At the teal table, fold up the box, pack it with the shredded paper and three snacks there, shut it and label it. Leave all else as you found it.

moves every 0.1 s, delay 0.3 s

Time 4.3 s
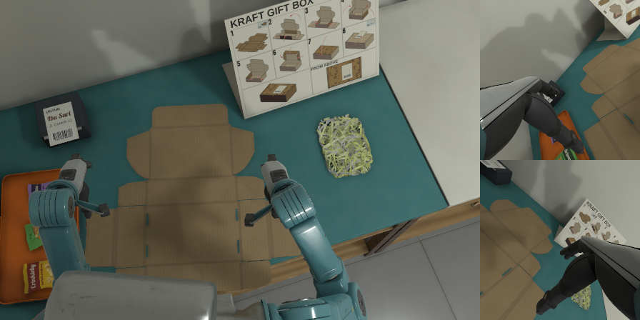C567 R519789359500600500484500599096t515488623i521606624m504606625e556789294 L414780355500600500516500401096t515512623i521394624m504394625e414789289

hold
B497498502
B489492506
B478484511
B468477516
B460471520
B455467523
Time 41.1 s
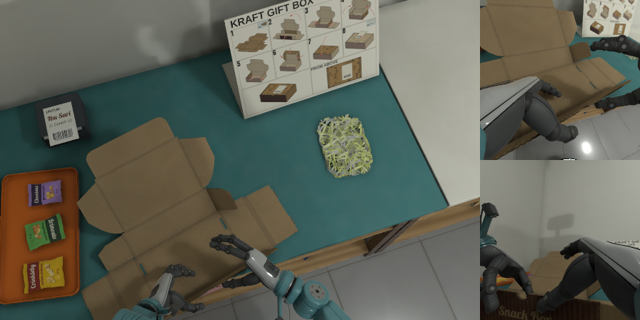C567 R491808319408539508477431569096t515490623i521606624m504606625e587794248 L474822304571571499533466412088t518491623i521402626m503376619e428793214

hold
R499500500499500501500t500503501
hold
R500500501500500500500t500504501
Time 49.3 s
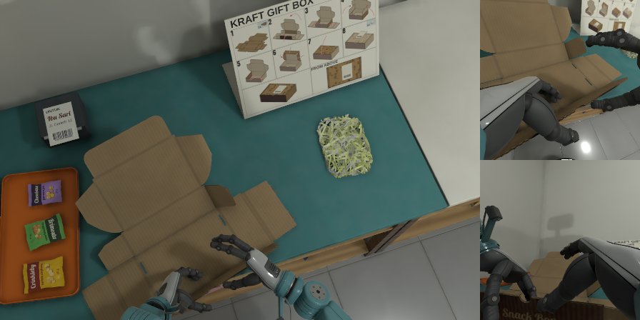C567 R491807319408538508477431569096t516490623i521606624m504606625e587794248 L478824306571570499533465412075t515497624i521409626m505407625e431794215

R508509503502499503500 L501505497i500492500m496470495
R508510503502499503500 L501506497i500494499m495471495
R508509503501499503500 L501506497m494476494
R509508503501499502500t499501500 L501507497
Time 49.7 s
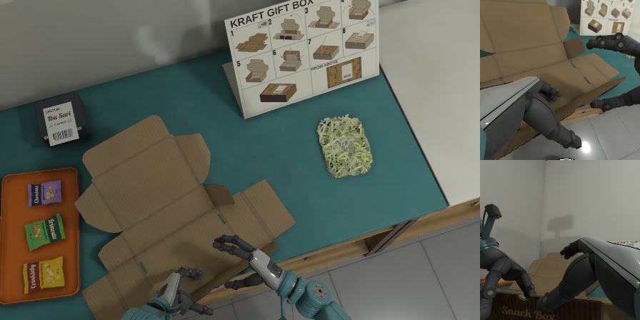C567 R494810319407535508479429567096t517491623i521606624m504606625e585795246 L479823305571570499533466412096t515511623i521397625m506394625e431794215

R509508502502500502500 L500507497m492486495
R510507502t499498500 L500506498m492489496
R511507502501501501500t499497500 L499506498m491492497
R511507502501502501500t499496500 L500505497m491494498
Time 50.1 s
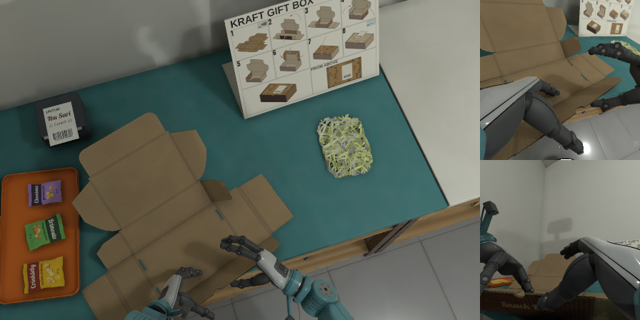C567 R497813320405531508481427565096t516492623i521606624m504606625e583795246 L480823304571570500533466412096t515512623i521394624m506384623e431794213

R510507502501502501500 L500505496m491497499
R510505501501501501500t500499500 L498503497495499499500m491500500
R509504498501501501500 L494495501488499496500m491504501
R508503496 L490487506481498493500m491506502
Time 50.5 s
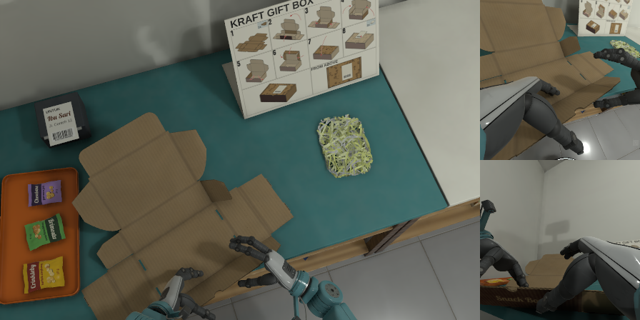C567 R502815321405530510484425564096t515488623i521606624m504606625e583795245 L480823303571570499533466412096t515512623i521394624m506381622e431794213

R507503495 L486488513481497492500m493508502
R508502495 L483492519485497492500m497508502
R508502495500501501500 L481495522489497493500m505506501
R508502494 L481497523491497493500m507504501
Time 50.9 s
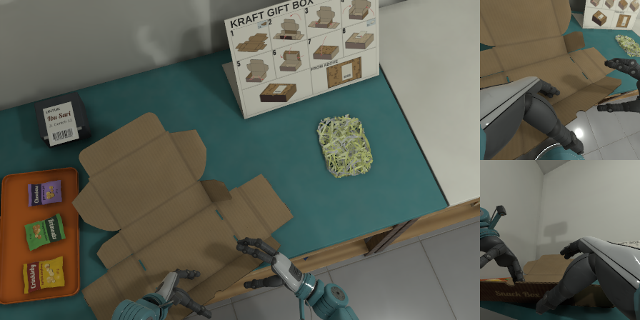C567 R505817320405529511485425564096t515488623i521606624m504606625e583795243 L477819305577563488531447421096t515512623i521394624m497387624e430793222

R507502494e505498496 L481498522491497494500
R507502495501500500500e506498497 L483499520492497495500m503501500
R508503494e504499496 L488503513495498496500
R507503495500501501500e503499495 L495507505
